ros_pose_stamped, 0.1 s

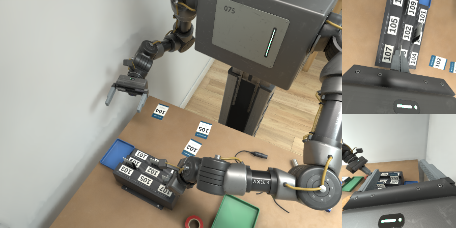R 422 -285 232, 93 37 -7, 37 -93 3, 110. L 514 -16 106, 7 -49 -87, -99 -15 0, 0. Base. Camera 783 219 964, -47 -37 -80, -59 80 -3
right_pose: {position: {x: 0.4216, y: -0.2855, z: 0.2319}, orientation: {x: -0.716, y: -0.148, z: -0.672, w: 0.116}}
right_gripper: {position: 0.1100}
left_pose: {position: {x: 0.5136, y: -0.0157, z: 0.1058}, orientation: {x: 0.732, y: -0.631, z: 0.195, w: 0.168}}
left_gripper: {position: 0.0000}
base: {forward: 0.0000, left: 0.0000, turn_left: 0.000}

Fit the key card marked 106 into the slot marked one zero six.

right_pose: {position: {x: 0.4215, y: -0.2855, z: 0.2319}, orientation: {x: -0.716, y: -0.148, z: -0.672, w: 0.116}}
left_pose: {position: {x: 0.5138, y: -0.0158, z: 0.0977}, orientation: {x: 0.732, y: -0.631, z: 0.196, w: 0.167}}
base: {forward: 0.0001, left: 0.0000, turn_left: 0.000}
